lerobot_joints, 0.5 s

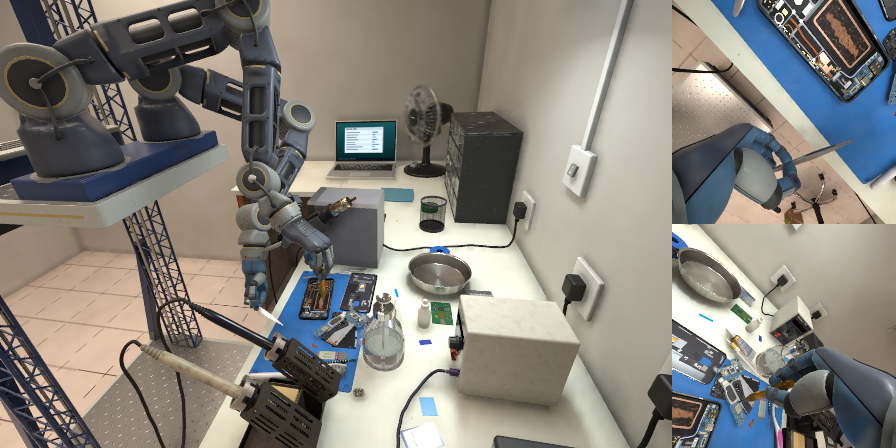R joints -37 70 -27 123 15 -38 38, 649 -112 136, 8 -8 -99, 93 -34 10, 0, tips 16 33 103, 21 46 105, 5 45 105, -9 32 50. L joints 33 110 42 115 24 -30 40, 485 -117 25, 15 -94 -31, 10 -30 95, 0, tips 15 -31 90, 17 -43 92, 6 -37 58, -8 -34 51. Torso joints 723. Camera 813 -630 516, -21 87 -45, 98 20 -6
{"right_j1.pos": -36.8, "right_j2.pos": 70.3, "right_j3.pos": -26.9, "right_j4.pos": 123.2, "right_j5.pos": 15.5, "right_j6.pos": -38.4, "right_j7.pos": 38.1, "right_grip.pos": 1, "right_thumb_x.pos": 15.7, "right_thumb_y.pos": 32.6, "right_thumb_z.pos": 103.3, "right_index_x.pos": 20.7, "right_index_y.pos": 46.2, "right_index_z.pos": 105.2, "right_middle_x.pos": 4.9, "right_middle_y.pos": 45.1, "right_middle_z.pos": 105.4, "right_ring_x.pos": -8.5, "right_ring_y.pos": 32.1, "right_ring_z.pos": 49.6, "left_j1.pos": 32.9, "left_j2.pos": 110.4, "left_j3.pos": 42.4, "left_j4.pos": 115.2, "left_j5.pos": 24.2, "left_j6.pos": -30.0, "left_j7.pos": 40.0, "left_grip.pos": 0, "left_thumb_x.pos": 14.9, "left_thumb_y.pos": -31.0, "left_thumb_z.pos": 90.3, "left_index_x.pos": 16.6, "left_index_y.pos": -42.6, "left_index_z.pos": 91.8, "left_middle_x.pos": 5.6, "left_middle_y.pos": -36.7, "left_middle_z.pos": 57.7, "left_ring_x.pos": -8.5, "left_ring_y.pos": -34.2, "left_ring_z.pos": 50.9, "t1.pos": 723.0}

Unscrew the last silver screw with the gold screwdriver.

{"right_j1.pos": -38.8, "right_j2.pos": 73.0, "right_j3.pos": -25.9, "right_j4.pos": 121.9, "right_j5.pos": 18.6, "right_j6.pos": -38.9, "right_j7.pos": 38.4, "right_grip.pos": 0, "right_thumb_x.pos": 14.0, "right_thumb_y.pos": 44.0, "right_thumb_z.pos": 98.8, "right_index_x.pos": 18.6, "right_index_y.pos": 38.9, "right_index_z.pos": 102.3, "right_middle_x.pos": 4.7, "right_middle_y.pos": 38.7, "right_middle_z.pos": 101.7, "right_ring_x.pos": -8.5, "right_ring_y.pos": 32.0, "right_ring_z.pos": 49.6, "left_j1.pos": 32.7, "left_j2.pos": 110.6, "left_j3.pos": 42.2, "left_j4.pos": 114.8, "left_j5.pos": 24.0, "left_j6.pos": -29.9, "left_j7.pos": 40.0, "left_grip.pos": 0, "left_thumb_x.pos": 15.3, "left_thumb_y.pos": -33.0, "left_thumb_z.pos": 89.4, "left_index_x.pos": 16.2, "left_index_y.pos": -40.5, "left_index_z.pos": 90.8, "left_middle_x.pos": 5.6, "left_middle_y.pos": -36.6, "left_middle_z.pos": 58.3, "left_ring_x.pos": -8.5, "left_ring_y.pos": -34.2, "left_ring_z.pos": 50.8, "t1.pos": 724.0}
